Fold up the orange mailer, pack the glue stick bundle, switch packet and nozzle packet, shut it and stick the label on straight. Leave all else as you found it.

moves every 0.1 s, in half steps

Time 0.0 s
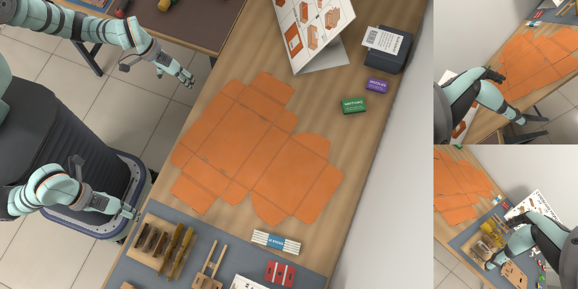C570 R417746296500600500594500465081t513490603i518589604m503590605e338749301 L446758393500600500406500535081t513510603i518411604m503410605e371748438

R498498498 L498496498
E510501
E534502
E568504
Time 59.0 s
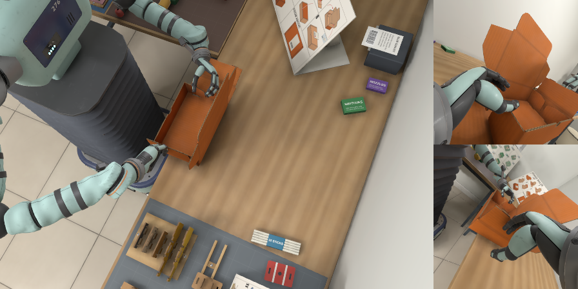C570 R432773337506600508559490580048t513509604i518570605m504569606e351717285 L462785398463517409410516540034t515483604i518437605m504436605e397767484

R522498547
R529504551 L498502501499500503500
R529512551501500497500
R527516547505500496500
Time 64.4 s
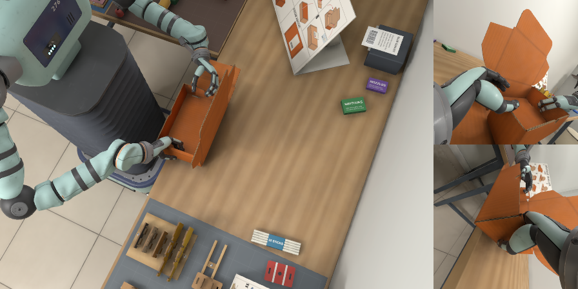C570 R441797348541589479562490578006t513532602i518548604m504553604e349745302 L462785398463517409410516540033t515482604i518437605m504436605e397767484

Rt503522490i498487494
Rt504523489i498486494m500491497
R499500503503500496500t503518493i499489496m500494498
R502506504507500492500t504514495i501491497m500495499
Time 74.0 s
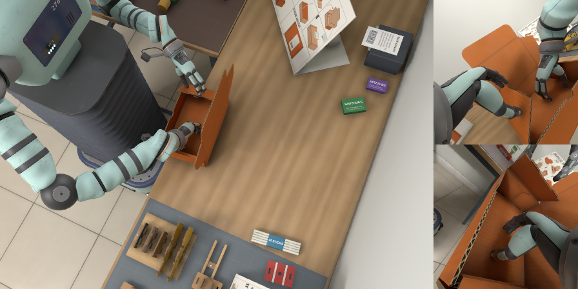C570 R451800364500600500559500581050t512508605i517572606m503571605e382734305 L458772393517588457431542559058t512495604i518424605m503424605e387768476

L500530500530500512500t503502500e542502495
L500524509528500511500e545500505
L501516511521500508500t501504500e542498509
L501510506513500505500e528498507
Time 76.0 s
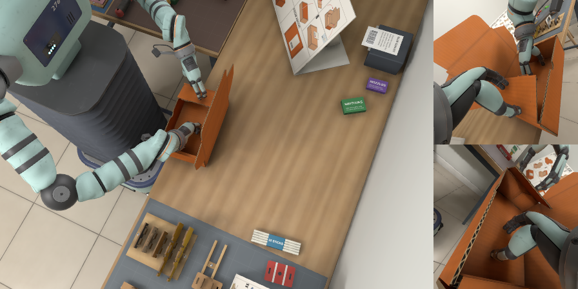C570 R451800364500600500559500581050t513508605i517572606m503571605e382734305 L459779396506597475454524585050t512493605i517430605m503430605e413763488

L504502505501536497500t502471494i500520497m500511498
L504502505501536497500t500501500i500499500m500499500
L504502505500536496500
L504504505500536496500i500485501m500493501e540474514
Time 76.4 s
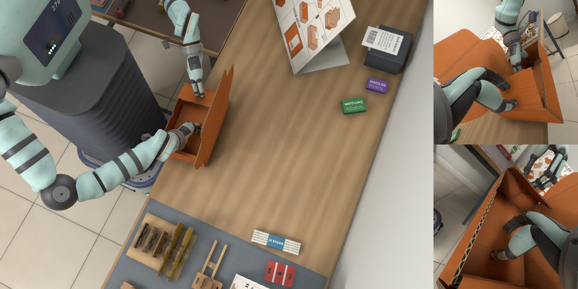C570 R451800364500600500559500581050t513508605i517572606m503571605e382734305 L460780397502597475480525595035t513483604i517437605m503433605e425756494

L504504503500536496500i501489501
L504506503501534497500i501492500
L504510505501532497500
L503516501502524499500i500498500
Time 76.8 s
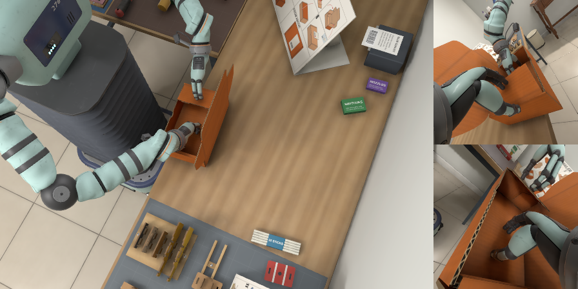C570 R451800364500600500559500581050t513508605i517572606m503571605e381734305 L461782398499597475506525597050t512491605i518425605m503430605e433751495

L501524497504514500500i500501500
L497526495513506498500i500504501
L497526493523502498500i500505500
L499532494525500497500m500501501
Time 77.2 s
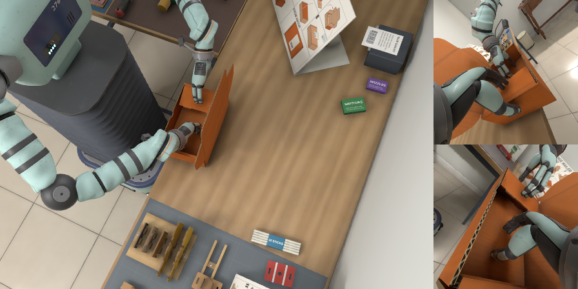C570 R451800364500600500559500581050t512508605i517572606m503571605e381734305 L461787397498599484512516598050t512491605i518428606m503430605e436750492

L499538494522500496500i500503500
L499540494519500498500
L502536495513500498500
L501522497
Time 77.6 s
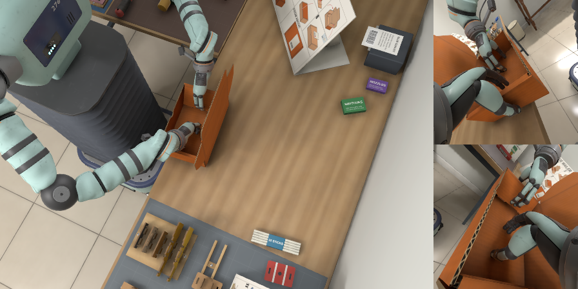C570 R451800364500600500559500581050t513508605i517572606m503571605e382734305 L462796396500600497513503599049t512491605i518431606m503429606e438751487

L500506500m500502500
hold
Lm501503500
Lt500498500i500502500m500501500
L500500500t500495500i500504500
L500502500498500501500i500505500
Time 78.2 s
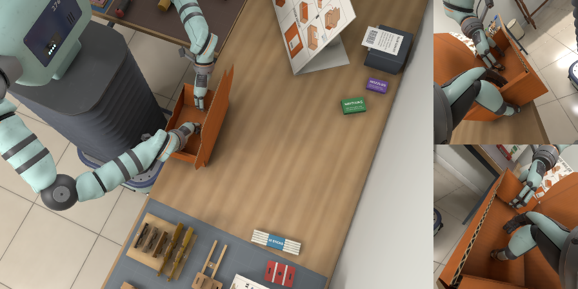C570 R451800364500600500559500581050t513508605i517572606m503571605e382734305 L462797396500600498513502599046t512490605i518432606m504430606e438751486

L501502502t500495500i500502500
L500500504t501494499i500505499m500503499
L500502504t502478495i499515497m500509498
L502502504t503464487i499526492m500515496
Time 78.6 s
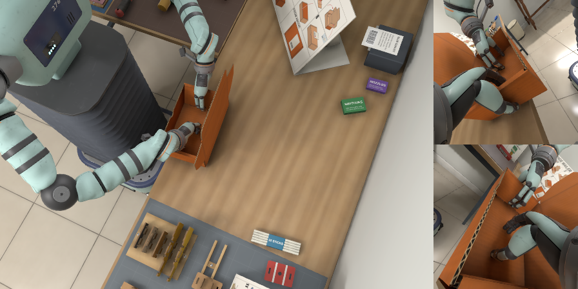C570 R451800364500600500559500581050t513508605i517572606m503571605e382734305 L462798397499600497513503599038t513484604i518436605m503432605e437751487

L502500504t504461484i499526491m500515496
L498500501t504462482i500521492m500511497
L497498499498498492500t505464482i500521492m500510498
L499498498498498486500t505464482i499522492m501511498
